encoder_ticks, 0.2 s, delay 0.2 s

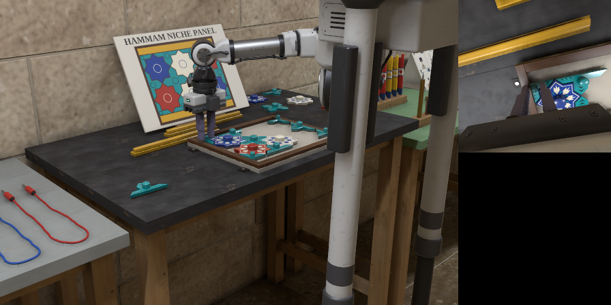R joints 56 95 -93 110 -86 86 -127, 713 -12 39, 0 1 -100, 1 -100 -1, 22. Torso joints 618. Base. Camera -408 869 504, 71 -61 -34, -66 -75 -2
2688,3126,994,3295,1066,3022,600,22,618,0,0,2048

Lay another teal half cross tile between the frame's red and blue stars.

2646,3156,1030,3345,1103,3039,681,33,618,0,0,2048
